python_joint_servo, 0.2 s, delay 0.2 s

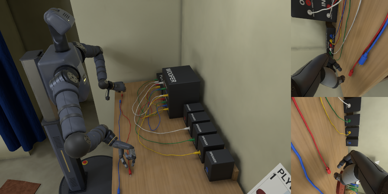R joints 33 71 -100 131 -20 -95 71, 310 -393 48, 7 -71 -70, 100 7 3, 6, tips 15 31 125, 15 62 125, 6 44 74, -10 40 67, -21 39 60. L joints 44 65 -111 132 -18 -100 72, 319 363 50, 9 70 -71, -99 10 -3, 6, tips 15 -32 124, 16 -62 125, 6 -44 74, -10 -40 66, -22 -39 60. Torso joints 724. Base. Camera 335 -1157 915, 10 84 -53, 98 -16 -7
right.servo_j([0.585, 1.236, -1.748, 2.287, -0.357, -1.662, 1.245])
right.gripper.move(0.006)
right.move_thumb(0.015, 0.031, 0.125)
right.move_index(0.015, 0.062, 0.125)
right.move_middle(0.006, 0.044, 0.074)
right.move_ring(-0.010, 0.040, 0.067)
right.move_little(-0.021, 0.039, 0.060)
left.servo_j([0.762, 1.139, -1.931, 2.298, -0.313, -1.741, 1.265])
left.gripper.move(0.006)
left.move_thumb(0.015, -0.032, 0.124)
left.move_index(0.016, -0.062, 0.125)
left.move_middle(0.006, -0.044, 0.074)
left.move_ring(-0.010, -0.040, 0.066)
left.move_little(-0.022, -0.039, 0.060)
torso.move(0.724)
base.move(0.000, 0.000, 0.000)

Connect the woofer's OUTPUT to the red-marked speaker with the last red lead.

right.servo_j([0.575, 1.230, -1.742, 2.278, -0.341, -1.677, 1.266])
right.gripper.move(0.007)
right.move_index(0.016, 0.063, 0.126)
left.servo_j([0.746, 1.122, -1.923, 2.279, -0.303, -1.765, 1.289])
left.move_middle(0.006, -0.044, 0.075)
left.move_ring(-0.010, -0.041, 0.066)
left.move_little(-0.021, -0.039, 0.059)
